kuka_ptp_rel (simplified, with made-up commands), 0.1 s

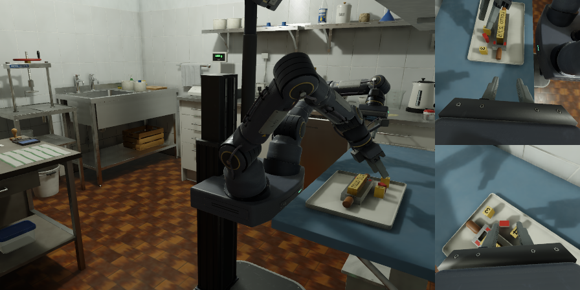R joints 2 38 48 116 98 -37 58, 441 61 85, 45 39 -80, 65 -76 0, 39. L joints 91 47 106 103 150 -88 -71, 349 294 150, -1 -58 -81, -100 1 0, 39. Torso joints 454. Base. Camera 569 -1057 456, -55 79 -27, 82 57 0

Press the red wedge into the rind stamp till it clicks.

R: PTP_REL {A1 -0.71, A2 0.66, A3 -0.42, A4 -0.16, A5 -1.13, A6 -0.22, A7 1.65}
